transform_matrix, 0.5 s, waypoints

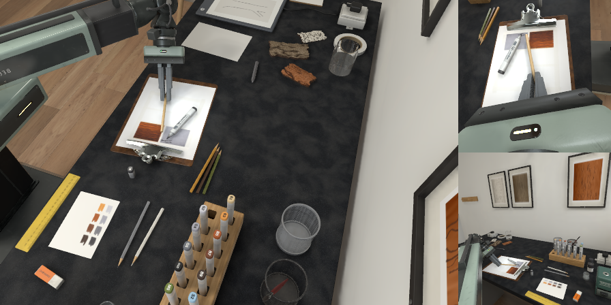R 460 344 771, 21 -60 -77, -94 -34 0, 6. Camera 862 -310 1534, -17 56 -81, 94 33 3
matrix: 0.268 -0.939 0.214 0.460 -0.726 -0.343 -0.595 0.344 0.633 0.004 -0.774 0.771; gripper: 0.006

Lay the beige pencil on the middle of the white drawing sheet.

matrix: 0.269 -0.939 0.213 0.460 -0.727 -0.343 -0.595 0.345 0.632 0.006 -0.775 0.771; gripper: 0.022
